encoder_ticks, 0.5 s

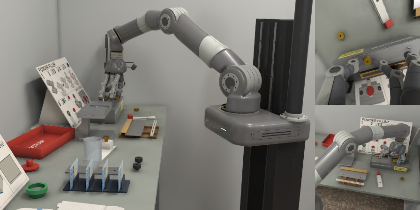R joints 64 53 -4 55 -20 88 -143, 361 -644 100, 3 4 -100, 66 75 5, 23, tips 0 -24 176, 30 106 170, 0 22 178, -30 100 175. Torso joints 691. Base. Camera 819 1273 493, -32 -92 -22, -94 33 2
2778,2647,2003,2677,1825,3044,422,23,0,-24,176,30,106,170,0,22,178,-30,100,175,691,0,0,2048

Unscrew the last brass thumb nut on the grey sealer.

2701,2627,1856,2736,1971,2982,1032,28,0,-26,176,30,125,157,0,24,178,-30,124,157,691,0,0,2048
